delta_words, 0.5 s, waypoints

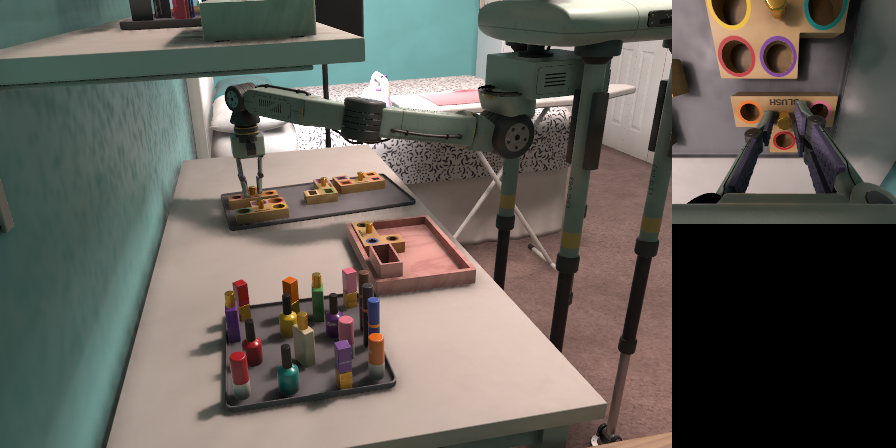R -250 493 1427, 0 100 -1, -96 0 -27, 26. Base. Camera 1344, -2 39 92, 100 4 0

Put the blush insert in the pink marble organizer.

R down 1 near 1 tipaway 0 close 17 B500500500
